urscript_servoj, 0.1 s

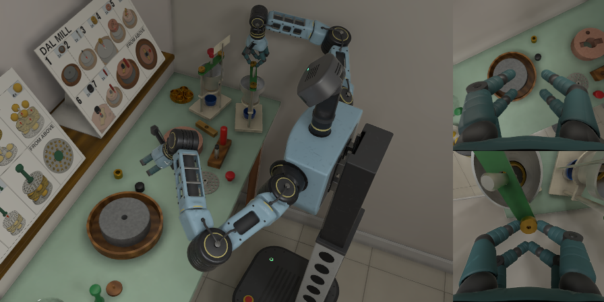R joints 126 69 -114 94 -86 101 -160, 469 -425 259, 3 -15 -99, 100 3 3, 20, tips 19 -17 130, 19 18 131, -19 5 126, -19 -5 126. L joints 112 81 -88 128 -94 81 -59, 466 282 300, 55 -7 -83, -27 -96 -10, 39, tips 18 27 131, 19 -28 131, -19 -27 131, -19 27 131. Torso joints 731. Base. Camera -149 1011 1386, 31 -61 -73, -87 -49 4
servoj([2.2023, 1.2102, -1.9873, 1.6402, -1.4992, 1.7625, -2.7962]) # right
rq_move(210) # right
set_thumb([0.019, -0.017, 0.130]) # right
set_index([0.019, 0.018, 0.131]) # right
set_middle([-0.019, 0.005, 0.126]) # right
set_ring([-0.019, -0.005, 0.126]) # right
servoj([1.9616, 1.4150, -1.5319, 2.2380, -1.6426, 1.4110, -1.0351]) # left
rq_move(166) # left
set_thumb([0.018, 0.027, 0.131]) # left
set_index([0.019, -0.028, 0.131]) # left
set_middle([-0.019, -0.027, 0.131]) # left
set_ring([-0.019, 0.027, 0.131]) # left
set_torso([0.731])
set_base([0.000, 0.000, 0.0000])

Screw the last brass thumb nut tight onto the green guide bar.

servoj([2.1935, 1.1888, -1.9864, 1.6156, -1.4789, 1.8009, -2.4899]) # right
rq_move(244) # right
set_thumb([0.019, 0.013, 0.112]) # right
set_index([0.019, -0.028, 0.096]) # right
set_middle([-0.019, -0.027, 0.101]) # right
set_ring([-0.019, 0.027, 0.101]) # right
rq_move(165) # left
set_base([0.000, 0.000, 0.0002])
